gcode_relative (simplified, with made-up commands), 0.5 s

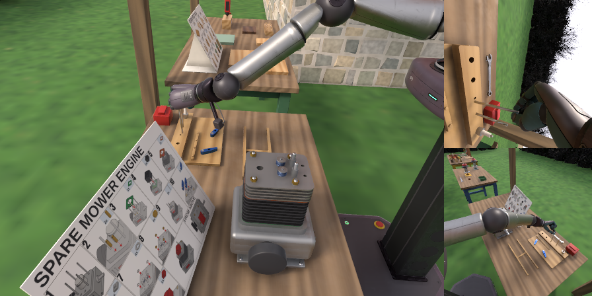R 840 -99 151, 29 -77 -57, 94 35 0, 0, tips 15 38 124, 16 56 125, 6 44 69, -10 41 61, -22 40 55. Base. Camera 649 786 628, 4 -81 -59, -100 -6 3

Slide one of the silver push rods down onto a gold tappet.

G91 G1 X-0.4 Y0.4 Z1.6
